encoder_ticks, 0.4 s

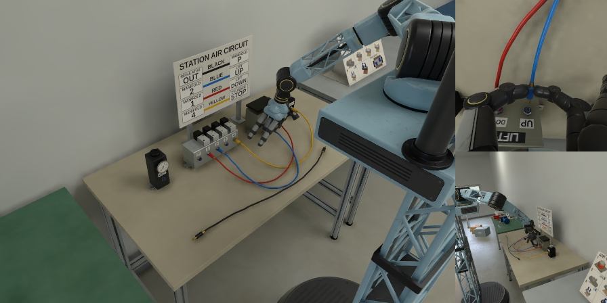R joints 59 95 50 95 -106 44 -51, 675 -196 46, 14 4 -99, -11 99 2, 5, tips 0 -16 157, 30 126 155, 0 13 159, -30 127 155. Torso joints 904. Base. Camera -213 828 1008, 59 -50 -63, -65 -76 0
2718,3124,2616,3131,847,2543,1467,5,0,-16,157,30,126,155,0,13,159,-30,127,155,904,0,0,2048

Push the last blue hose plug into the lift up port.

2699,3125,2621,3101,873,2542,1447,0,0,1,147,30,126,155,0,-14,141,-30,127,155,904,0,0,2048
